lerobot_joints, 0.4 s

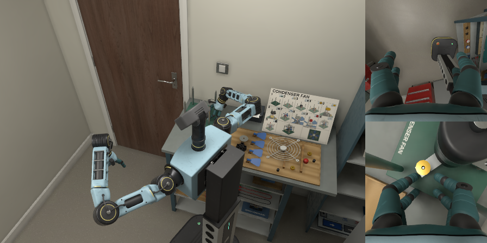R joints 91 103 -110 83 -63 63 -166, 361 -568 38, 28 30 -91, 72 -69 0, 28, tips 19 -22 131, 19 23 131, -19 22 131, -19 -22 131. L joints 128 79 -93 120 -65 115 -43, 339 321 314, 0 0 -100, 0 -100 0, 112, tips 19 66 131, 19 -66 131, -19 -66 131, -19 66 131. Torso joints 727. Base. Camera -515 737 1457, 49 -54 -69, -77 -64 -4
{"right_j1.pos": 91.3, "right_j2.pos": 102.8, "right_j3.pos": -109.9, "right_j4.pos": 83.3, "right_j5.pos": -63.2, "right_j6.pos": 63.4, "right_j7.pos": -165.6, "right_grip.pos": 25, "right_thumb_x.pos": 19.1, "right_thumb_y.pos": -21.5, "right_thumb_z.pos": 131.3, "right_index_x.pos": 18.6, "right_index_y.pos": 22.6, "right_index_z.pos": 130.9, "right_middle_x.pos": -18.6, "right_middle_y.pos": 22.3, "right_middle_z.pos": 131.0, "right_ring_x.pos": -18.6, "right_ring_y.pos": -22.4, "right_ring_z.pos": 131.3, "left_j1.pos": 127.8, "left_j2.pos": 79.2, "left_j3.pos": -92.8, "left_j4.pos": 120.2, "left_j5.pos": -64.9, "left_j6.pos": 115.4, "left_j7.pos": -43.4, "left_grip.pos": 100, "left_thumb_x.pos": 18.6, "left_thumb_y.pos": 66.1, "left_thumb_z.pos": 131.1, "left_index_x.pos": 18.6, "left_index_y.pos": -66.1, "left_index_z.pos": 131.0, "left_middle_x.pos": -18.6, "left_middle_y.pos": -66.1, "left_middle_z.pos": 131.0, "left_ring_x.pos": -18.6, "left_ring_y.pos": 66.1, "left_ring_z.pos": 131.0, "t1.pos": 727.2, "forward.pos": 0.0, "left.pos": 0.0, "turn_left.pos": 0.0}

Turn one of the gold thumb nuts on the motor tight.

{"right_j1.pos": 90.9, "right_j2.pos": 100.5, "right_j3.pos": -109.7, "right_j4.pos": 83.2, "right_j5.pos": -63.3, "right_j6.pos": 62.5, "right_j7.pos": -163.6, "right_grip.pos": 26, "right_thumb_x.pos": 18.8, "right_thumb_y.pos": -22.2, "right_thumb_z.pos": 131.2, "right_index_x.pos": 18.6, "right_index_y.pos": 22.7, "right_index_z.pos": 130.8, "right_middle_x.pos": -18.6, "right_middle_y.pos": 22.1, "right_middle_z.pos": 130.7, "right_ring_x.pos": -18.6, "right_ring_y.pos": -22.1, "right_ring_z.pos": 130.9, "left_j1.pos": 127.7, "left_j2.pos": 79.1, "left_j3.pos": -92.9, "left_j4.pos": 120.0, "left_j5.pos": -65.1, "left_j6.pos": 115.4, "left_j7.pos": -43.6, "left_grip.pos": 100, "left_thumb_x.pos": 18.6, "left_thumb_y.pos": 66.1, "left_thumb_z.pos": 131.0, "left_index_x.pos": 18.6, "left_index_y.pos": -66.1, "left_index_z.pos": 131.0, "left_middle_x.pos": -18.6, "left_middle_y.pos": -66.1, "left_middle_z.pos": 131.0, "left_ring_x.pos": -18.6, "left_ring_y.pos": 66.1, "left_ring_z.pos": 131.0, "t1.pos": 727.2, "forward.pos": -0.2, "left.pos": -0.1, "turn_left.pos": 0.0}
